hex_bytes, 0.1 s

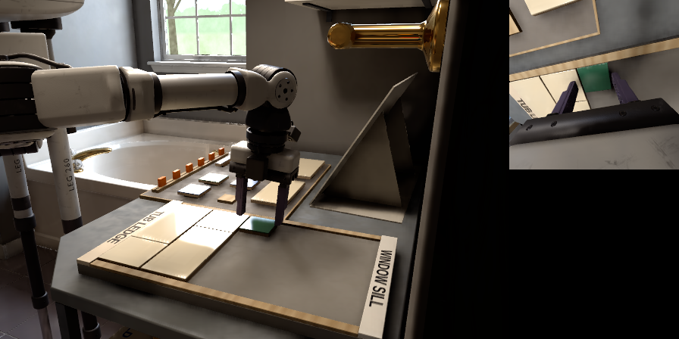R 9 289 656, -8 100 4, 92 9 -38, 63. Base. Camera 339, 0 30 95, 100 0 0

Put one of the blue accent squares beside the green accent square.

85A76A79F7E77F2802677800800800
